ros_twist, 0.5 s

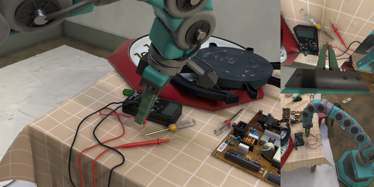R 602 -204 39, 2 31 -95, -99 -13 -7, 7. Camera 155 -495 403, 72 48 -50, 58 -82 4

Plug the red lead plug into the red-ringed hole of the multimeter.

twist: {linear: {x: 0.014, y: -0.111, z: 0.062}, angular: {x: -0.06, y: -0.16, z: -0.03}}
gripper: {position: 0.000}
